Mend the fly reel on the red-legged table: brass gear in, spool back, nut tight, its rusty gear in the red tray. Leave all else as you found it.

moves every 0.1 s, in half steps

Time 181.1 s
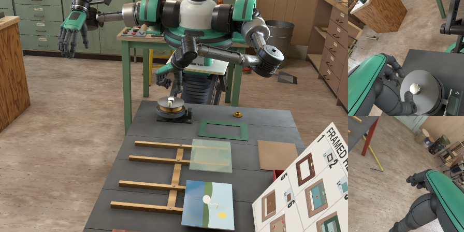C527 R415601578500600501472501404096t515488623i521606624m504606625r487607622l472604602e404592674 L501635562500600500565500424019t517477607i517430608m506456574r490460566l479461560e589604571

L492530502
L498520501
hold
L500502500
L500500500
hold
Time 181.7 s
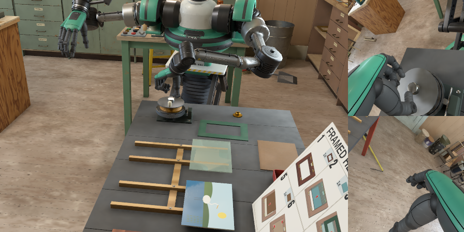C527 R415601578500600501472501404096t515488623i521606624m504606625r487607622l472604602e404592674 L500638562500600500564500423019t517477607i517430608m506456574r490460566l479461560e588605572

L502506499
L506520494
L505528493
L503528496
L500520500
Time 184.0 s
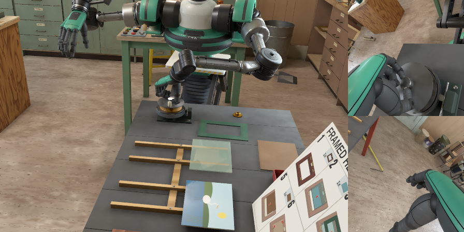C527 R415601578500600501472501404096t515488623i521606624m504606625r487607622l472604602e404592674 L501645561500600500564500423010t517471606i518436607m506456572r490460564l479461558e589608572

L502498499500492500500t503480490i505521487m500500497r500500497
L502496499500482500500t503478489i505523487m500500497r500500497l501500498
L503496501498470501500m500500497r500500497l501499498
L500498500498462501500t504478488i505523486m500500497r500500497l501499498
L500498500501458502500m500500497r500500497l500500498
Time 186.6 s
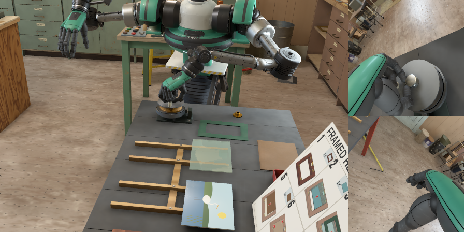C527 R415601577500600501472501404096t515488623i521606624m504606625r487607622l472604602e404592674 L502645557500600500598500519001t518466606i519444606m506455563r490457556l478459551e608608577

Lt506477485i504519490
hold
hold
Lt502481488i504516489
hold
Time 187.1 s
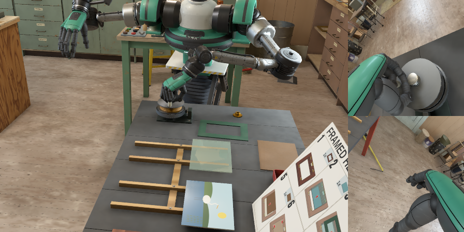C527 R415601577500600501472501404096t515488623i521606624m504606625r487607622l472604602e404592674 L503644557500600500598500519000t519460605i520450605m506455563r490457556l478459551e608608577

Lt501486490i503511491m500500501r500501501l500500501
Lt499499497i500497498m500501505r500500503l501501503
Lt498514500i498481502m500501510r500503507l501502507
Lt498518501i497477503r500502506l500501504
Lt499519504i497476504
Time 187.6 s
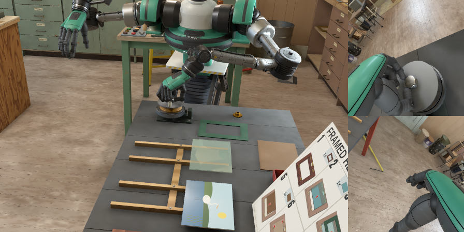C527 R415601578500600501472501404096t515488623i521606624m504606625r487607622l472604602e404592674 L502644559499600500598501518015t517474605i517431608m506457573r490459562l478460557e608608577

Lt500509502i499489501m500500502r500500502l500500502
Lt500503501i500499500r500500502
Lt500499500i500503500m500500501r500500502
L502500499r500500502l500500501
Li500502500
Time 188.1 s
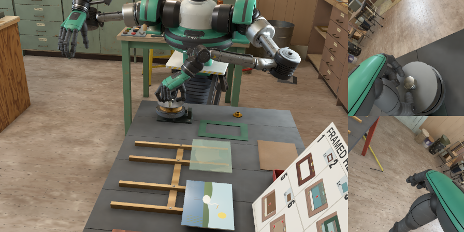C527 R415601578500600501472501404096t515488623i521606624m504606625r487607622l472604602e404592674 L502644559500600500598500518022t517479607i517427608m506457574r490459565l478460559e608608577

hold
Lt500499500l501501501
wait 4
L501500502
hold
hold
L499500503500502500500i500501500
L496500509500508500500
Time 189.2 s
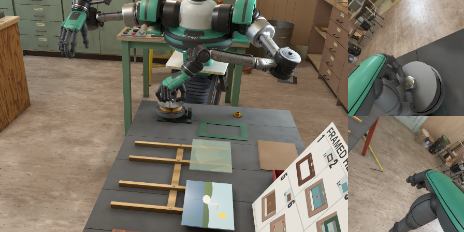C527 R415601578500600501472501404096t515488623i521606624m504606625r487607622l472604602e404592674 L502644559500600500598500518020t517477607i517428608m506457574r490460566l479461560e608608577

L495500516500514500500t501494498i501507498m500500499r500500499l500499499
L498500513500522500500t500498500i500502500m499500500r500501500l500499500
L498500505500534500500t501495498i501505498m500500499r500500499l500500499
L500500500500556500500t501488496i502511495m500500497r500500497l500500498
L500500500500574500500t502484494i503514493
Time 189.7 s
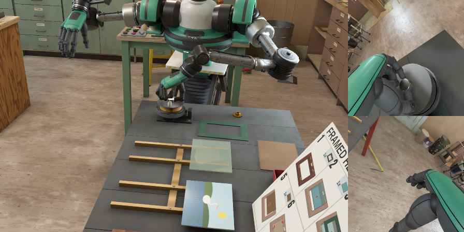C527 R415601578500600501472501404096t515488623i521606624m504606625r487607622l472604602e404592674 L501645562500600500599500489012t518473605i518436605m506457573r490460564l479461558e605609576

L497498499500580500500t499502501i499495502m500500502r500500502l500500501
L498498501502580499500t498504501i499495502r500500502
L498498501502576499500t496505502i498494503r500500502
L500498500500566500500t498503501i499497501r500500501
L500498500500540500500t499500500i500501500
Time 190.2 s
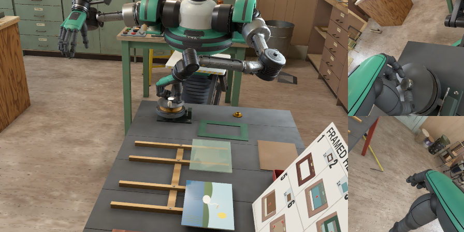C527 R415601578500600501472501404096t515488623i521606624m504606625r487607622l472604602e404592674 L501644561500600500569500428018t516476607i517430608m506457574r490460566l478461559e591608573

Lt500499499i500501499
Lt501499500
L502500499500500500500
hold
hold
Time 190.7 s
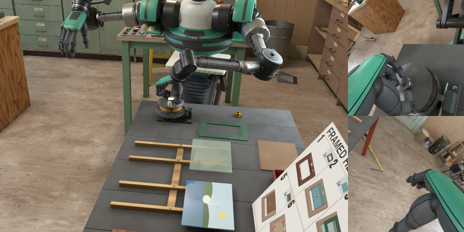C527 R415601578500600501472501404096t515488623i521606624m504606625r487607622l472604602e404592674 L501644561500600500564500423016t517475607i517431607m506457574r490460566l478461559e589608573

Lt500498499i500502500
Lt500496499i500505500
hold
Lt500497500i500505500
Lt500501500i500501500
Lt501494497i502508496m500500498r500500499l500500499
Lt502484493i504516491m500500497r500500497l501500497
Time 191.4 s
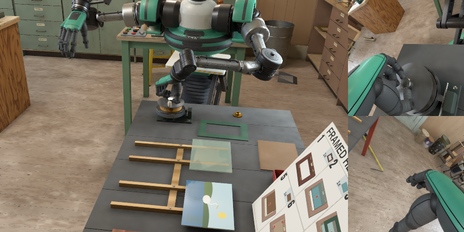C527 R415601578500600501472501404096t515488623i521606624m504606625r487607622l472604602e404592674 L501644561500600500564500423010t517471606i518436607m506457573r490460565l478461559e589608573

Lt503478489i505522486m500500497
L501500502500498500500m500500497r500500497l501499497
L501500502500488500500t502477488i503523486m500500497r500500497l501500498
L500502500500476500500m500500497r500500497l500500498
L500502500500468500500i505523486m500500497r500500497l500500498
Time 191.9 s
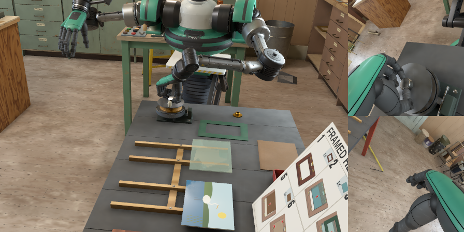C527 R415601578500600501472501404096t515488623i521606624m504606625r487607622l472604602e404592674 L501644562500600500573500431010t515470606i518436608m506456568r490460561l479460555e591608573

L500502500500460500500m500500497r500500497l500500498e537498505
L500502500500458500500
L500502500500458500500m500500497r500499498l500499498
L501502502501456502500
L500502500501456502500
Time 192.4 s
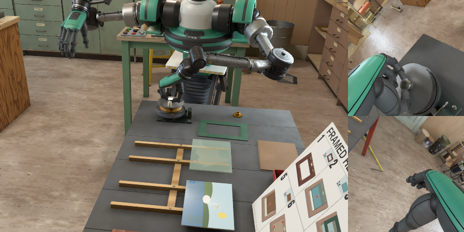C527 R415601578500600501472501404096t515488623i521606624m504606625r487607622l472604602e404592674 L501644561500600500593500464009t512470606i518437608m506456564r491459557l479459552e600608575

L498504501500456500500t509477487m500499498r499499499l500499499
L498504501500456500500
L498504501500456500500
L496504502500456500500t509477487m500499500r500498499
L497504504500456500500
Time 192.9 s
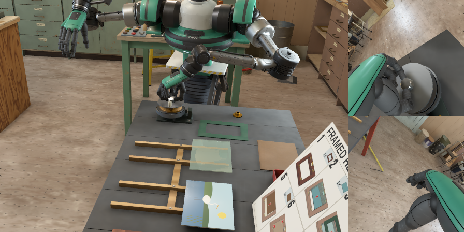C527 R415601578500600501472501404096t515488623i521606624m504606625r487607622l472604602e404592674 L502644561500600500600500503010t515470606i518437608m506455563r490458556l478458551e606608577

L496504505500460500500
L496504505501476502500
hold
L496504505500498500500
hold
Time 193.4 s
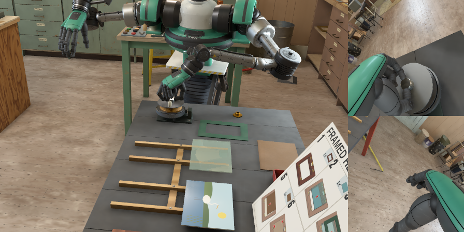C527 R415601578500600501472501404096t515488623i521606624m504606625r487607622l472604602e404592674 L502644561500600500598500518010t515470606i518437608m506455563r490457556l478458551e608609577

hold
L496504502500478500500t507478488i504520488e502496499
L498504501500452500500t507482491i503516491
L498504501500424500500t506485492i502514493
L496504502500402500500t504487493i502512494
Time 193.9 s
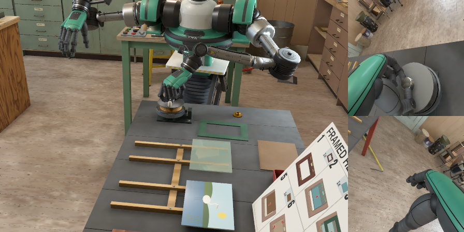C527 R415601578500600501472501404096t515488623i521606624m504606625r487607622l472604602e404592674 L503644561500600500583500556010t518471606i518437608m506455563r490457556l478458551e607609577

L496504502500392500500t503488494i502511495
L496504500500390500500t503489495i502510496
L493502499500390500500t503490495i502509496e402524491
L492502498499394498500t500491496i502509495
L492502498499408498500e407486486
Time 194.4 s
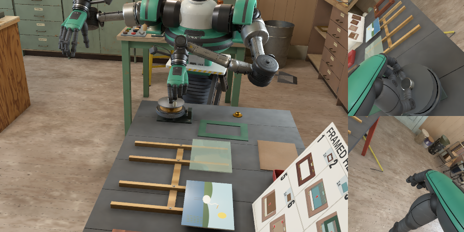C527 R415601578500600501472501404096t515488623i521606624m504606625r487607622l472604602e404592674 L503644562499600501500499600011t516471607i518437608m506455563r490457556l478458551e588616576

L492504498501420497500e428416466
L494504497501426497500t503492496i501508496e436372459
L495504496501414497500e425364474
L497504495501402497500e413386494
L496502493500408496500t505493498e425420508
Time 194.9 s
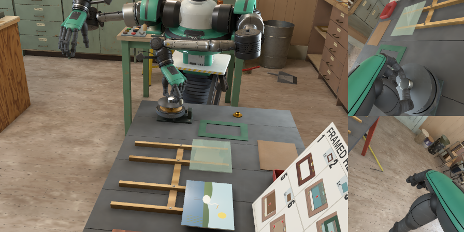C527 R415601578500600501472501404096t515488623i521606624m504606625r487607622l472604602e404592674 L502644563499600500429500571010t514470606i518436607m506455563r490457556l478458551e569588569

L496502493501424497500e445452511
L497502495502454499500e468478508
hold
hold
hold
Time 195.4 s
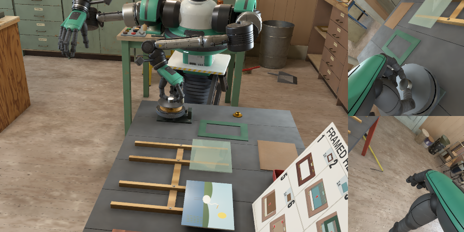C527 R415601578500600501472501404096t515488623i521606624m504606625r487607622l472604602e404592674 L502644562500600500413500549011t517471606i518436607m506455563r490457556l478458551e562582571

L502500499500506500500t501494498i501507498e500490500
L504500503500512500500t500498499i500503499e506482499
L504500503502522499500t499500500i500499500
L503502501502538499500t499501500
L504502498500568500500t499502500i500498500
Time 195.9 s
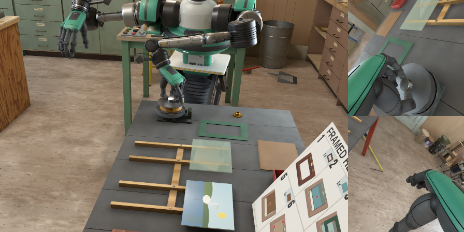C527 R415601578500600501472501404096t515488623i521606624m504606625r487607622l472604602e404592674 L502644563500600500426500568013t517472607i518435607m506455563r490457556l478458551e564579570

L505500497500598500500t499503500i500498500e561464491
L505498497500612500500i500498500
L504498498500614500500t499502499e593466496
L501498497501614502500
L498498496501616502500e608484508
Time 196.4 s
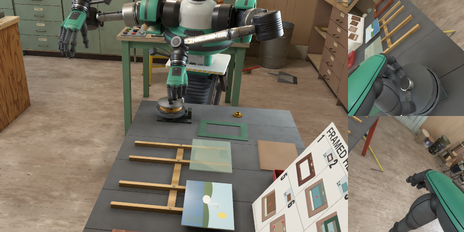C527 R415601578500600501472501404096t515488623i521606624m504606625r487607622l472604602e404592674 L503644561500600500520499598017t516475606i518433607m506455563r490457556l478458551e585571569

L499500498501616502500m500501505r500502504l500500503
L499500498501612502500t501499500i500499500m500502507r500501503l500501503e586496518
L498500496501600502500m500502507r500502506l501502506
L498498496501586502500m500500506r500500504
L498498496501578502500m500500504r500500504l500500503
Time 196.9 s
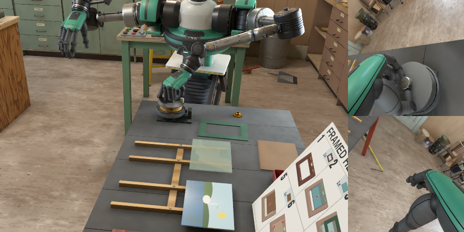C527 R415601578500600501472501404096t515488623i521606624m504606625r487607622l472604602e404593674 L502645561502600500590499544016t517475606i518432607m506457572r490459562l479460557e604570572

L496498497501574502500r500500502l500500502
L496496497502570504500m500500501r500500502
L495496498502568504500e503556494
L496498500501576502500r500501501e493594490
L497500499501588502500r500501501e474598489
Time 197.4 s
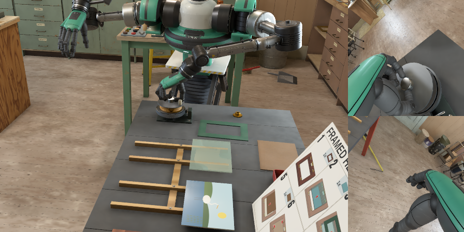C527 R415601578500600501472501404096t515488623i521606624m504606625r487607622l472604602e404592674 L501644561501600499597499477016t517475606i518432607m506457573r490459565l479460559e605580571

L498502501501598502500
L496500502500606500500
L495498503500612500500
L496498505502616499500e390506493
L497498504502608499500e390488497
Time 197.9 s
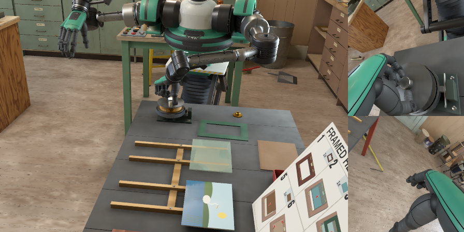C527 R415601578500600501472501404096t515488623i521606624m504606625r487607622l472604602e404592674 L500644561499600501533501406016t517475606i518432607m506457573r490460565l479460559e584591568

L499498503499590498500
L501498502499564498500
L500498500499532498500
hold
hold
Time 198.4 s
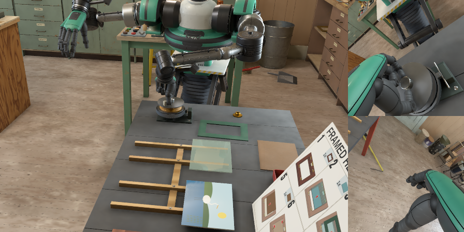C527 R415601578500600501472501404096t515488623i521606624m504606625r487607622l472604602e404592674 L500644562499600501495501400016t517475606i518432607m506457573r490460565l479460559e571590569

L500500500497500499500
Lm500500501l500500501
hold
L500498500500498500500t500496500i500504500
L500498500500496500500t500495500i500505500
L500498500500494500500e504492498
